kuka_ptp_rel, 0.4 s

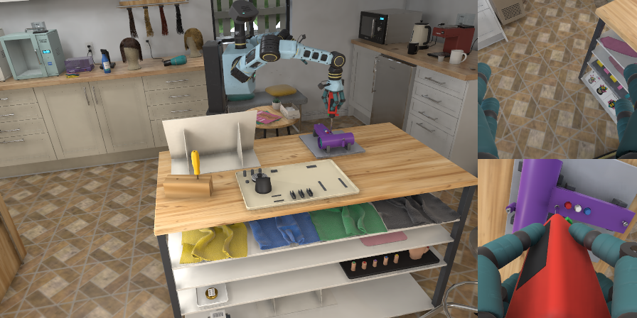R joints -39 134 25 85 -53 73 72, 510 -374 220, 0 1 -100, -53 85 1, 18, tips 19 -17 130, 19 17 130, -19 18 130, -19 -17 130. L joints 84 99 -66 139 -100 53 -60, 463 278 315, 75 -25 -61, -32 -95 0, 112, tips 19 66 131, 19 -66 131, -19 -66 131, -19 66 131. Torso joints 685. Base. Camera 222 -2000 793, -10 88 -46, 99 8 -6

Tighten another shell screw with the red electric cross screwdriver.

R: PTP_REL {A1 1.53, A2 -0.20, A3 0.02, A4 0.38, A5 0.06, A6 1.04, A7 -0.50}
R: GRIP(3.4)
L: PTP_REL {A1 0.08, A2 0.57, A3 0.00, A4 0.32, A5 0.27, A6 -0.23, A7 -0.18}
